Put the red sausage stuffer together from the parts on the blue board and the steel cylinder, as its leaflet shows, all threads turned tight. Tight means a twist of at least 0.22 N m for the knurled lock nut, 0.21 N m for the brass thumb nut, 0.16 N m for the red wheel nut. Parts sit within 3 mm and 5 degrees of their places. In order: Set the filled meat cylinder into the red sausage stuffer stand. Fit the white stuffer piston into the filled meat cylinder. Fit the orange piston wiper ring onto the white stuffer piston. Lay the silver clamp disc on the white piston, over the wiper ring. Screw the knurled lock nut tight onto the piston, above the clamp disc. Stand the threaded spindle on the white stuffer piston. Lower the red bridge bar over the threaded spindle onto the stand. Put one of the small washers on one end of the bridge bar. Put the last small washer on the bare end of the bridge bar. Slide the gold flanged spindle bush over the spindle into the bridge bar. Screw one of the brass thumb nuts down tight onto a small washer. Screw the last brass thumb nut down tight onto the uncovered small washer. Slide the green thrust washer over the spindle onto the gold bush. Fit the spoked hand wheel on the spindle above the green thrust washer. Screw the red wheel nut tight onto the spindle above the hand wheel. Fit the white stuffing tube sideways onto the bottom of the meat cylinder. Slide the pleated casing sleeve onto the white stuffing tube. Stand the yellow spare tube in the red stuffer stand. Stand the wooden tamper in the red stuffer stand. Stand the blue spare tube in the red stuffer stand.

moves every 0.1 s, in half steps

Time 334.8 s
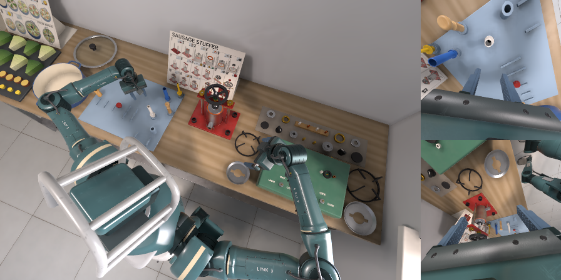C570 R546692309473591533438510422110e569649217 L409735398500600500412500453045e352676350

L402542514499432501500
L401544512500430500500
L402544514501432501500
L402546514501432501500
L406550512500434500500
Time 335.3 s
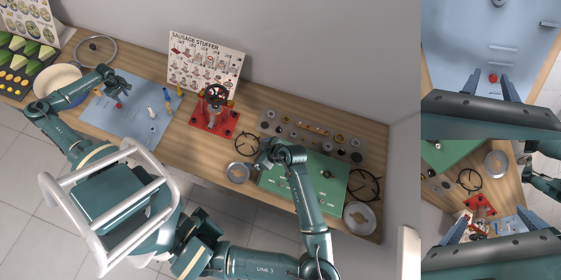C570 R546692309473591533438510422110e569649217 L383747402500600500457500410045e343675340

L423554510500446500500
L440552507500460500500
L469532505500478500500
hold
L500500500
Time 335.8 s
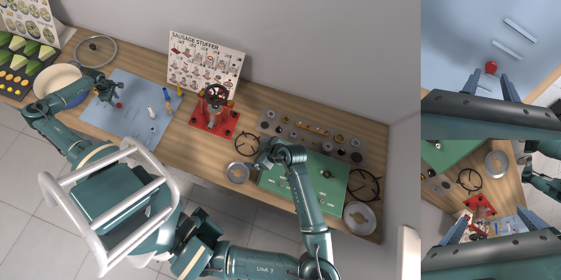C570 R546692309473591533438510422110e569649217 L370756404500600500487500401045e342675339

hold
hold
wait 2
L503500500
hold
hold
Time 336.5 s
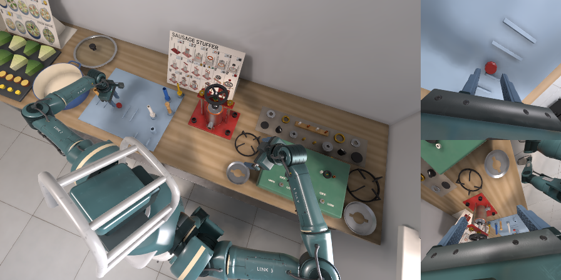C570 R546692309473591533438510422110e569649217 L370756403500600500487500401045e342675339

hold
L501518499500498500500
L503536500
L501544501
L501542501
